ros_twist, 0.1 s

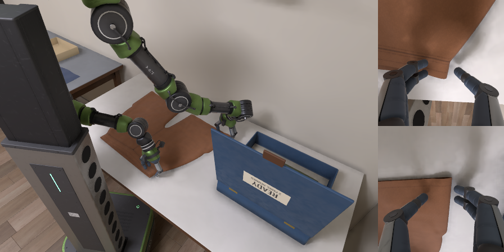R 327 -630 26, 3 5 -100, -53 -85 -5, 51, tips 0 -35 146, 12 33 147, -12 33 147. L 38 -305 32, 3 4 -100, -56 -83 -5, 51, tips 0 35 145, 12 -33 147, -12 -33 147. Base. Camera -652 -554 965, 73 9 -67, 14 -99 2

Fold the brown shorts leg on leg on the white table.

right_twist: {linear: {x: 0.000, y: -0.003, z: -0.031}, angular: {x: 0.00, y: 0.00, z: 0.00}}
right_gripper: {position: 0.051}
right_thumb: {thumb_x: 0.000, thumb_y: 0.000, thumb_z: 0.000}
right_index: {index_x: 0.000, index_y: 0.000, index_z: 0.000}
right_middle: {middle_x: 0.000, middle_y: 0.000, middle_z: 0.000}
left_twist: {linear: {x: -0.002, y: -0.001, z: -0.042}, angular: {x: 0.00, y: 0.00, z: 0.00}}
left_gripper: {position: 0.051}
left_thumb: {thumb_x: 0.000, thumb_y: 0.000, thumb_z: 0.000}
left_index: {index_x: 0.000, index_y: 0.000, index_z: 0.000}
left_middle: {middle_x: 0.000, middle_y: 0.000, middle_z: 0.000}
cmd_vel: {linear: {x: 0.000, y: 0.000}, angular: {z: 0.00}}
